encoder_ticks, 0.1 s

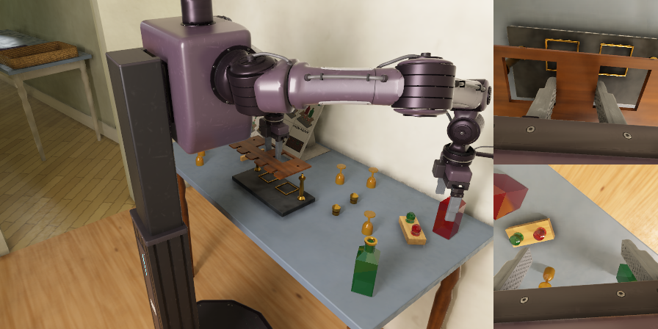R joints 101 55 -119 79 -71 10 -24, 524 -401 199, 0 0 -100, -68 -74 0, 110. L joints 87 43 -112 117 -70 -12 -12, 365 158 138, -1 0 -100, 9 -100 0, 44. Torso joints 820. Base. Camera -307 -869 780, 42 76 -49, 87 -49 -3
3202,2678,689,2943,1235,2164,1773,110,3040,2541,775,3383,1254,1912,1907,44,820,0,0,2048

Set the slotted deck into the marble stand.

3204,2679,689,2944,1233,2164,1773,110,3034,2497,782,3367,1251,1914,1935,35,818,0,0,2048
